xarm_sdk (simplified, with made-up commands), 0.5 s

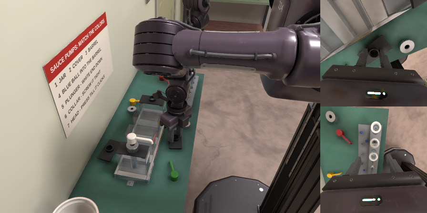R 345 -311 883, 2 -17 -98, -99 -13 0, 69. L 365 11 766, 0 0 -100, -57 -82 0, 32. Base. Camera 285 657 1434, 16 -76 -63, -98 -21 0
right.set_servo_cartesian([345.0, -311.4, 882.8, 179.9, -10.0, -82.5])
right.set_gripper_position(535)
left.set_servo_cartesian([365.2, 10.6, 765.6, -179.8, -0.1, -34.8])
left.set_gripper_position(248)
base.move(0.0, 0.0, 0.0)

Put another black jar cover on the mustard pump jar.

left.set_servo_cartesian([364.7, 10.1, 775.6, -179.8, 0.0, -34.6])
left.set_gripper_position(3)
